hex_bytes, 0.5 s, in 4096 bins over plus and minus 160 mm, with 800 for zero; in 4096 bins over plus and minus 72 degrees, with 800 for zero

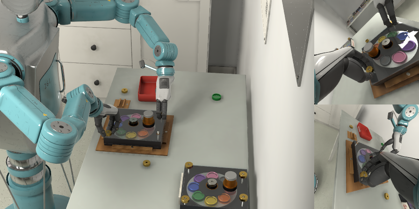R -178 1091 1422, 0 100 0, 72 0 70, 18, tips 15 30 124, 23 62 125, 6 62 126. L 9 1093 1527, 0 100 1, -1 -1 100, 17, tips 15 -30 124, 24 -63 125, 6 -62 125. Base. Camera 1150, 0 57 82, 100 1 0

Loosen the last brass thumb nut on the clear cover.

7FC80C7FE800800800FE98178A77AD7FE7A17DA8067A47CF80B8047FC7F88013FBFE680E76F7C27F38537EA7FE84A7DB800800800
